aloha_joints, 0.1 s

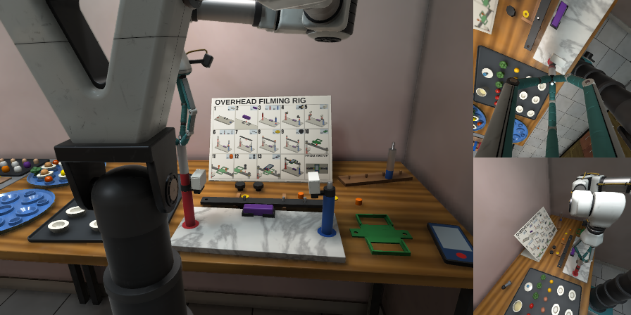R joints 80 23 -84 126 -97 98 103, 281 9 1048, 0 -1 -100, -100 3 0, 5, tips 0 -8 199, 7 4 200, -8 5 199. Torso joints 472. Base. Camera -368 -224 1253, 92 15 -35, 14 -99 -5
[1.394, 0.405, -1.467, 2.195, -1.689, 1.703, 1.806, 0.03, 0.000, -0.008, 0.199, 0.007, 0.004, 0.200, -0.008, 0.005, 0.199, 0.472, 0.000, 0.000, 0.000]

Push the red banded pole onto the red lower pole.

[1.398, 0.405, -1.462, 2.197, -1.683, 1.706, 1.809, 0.00, 0.000, -0.006, 0.198, 0.004, 0.002, 0.198, -0.006, 0.003, 0.198, 0.473, 0.000, 0.000, 0.000]
